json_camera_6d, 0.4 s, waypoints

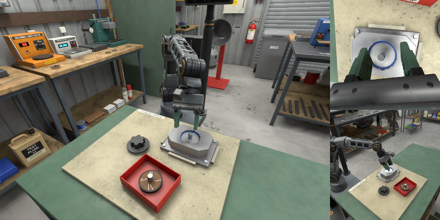R 71 50 546, -9 99 4, -96 -10 25, 53. Base. Camera 454, -3 -84 -54
{"arm": {"position": [0.071, 0.050, 0.546], "rotation": [-0.251, 0.020, -0.968, -0.964, -0.100, 0.248], "gripper": 0.053}, "base": [0.000, 0.000, 0.000]}

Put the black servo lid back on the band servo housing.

{"arm": {"position": [-0.008, 0.057, 0.554], "rotation": [-0.592, 0.174, -0.787, -0.800, -0.242, 0.548], "gripper": 0.076}, "base": [0.000, 0.000, 0.000]}
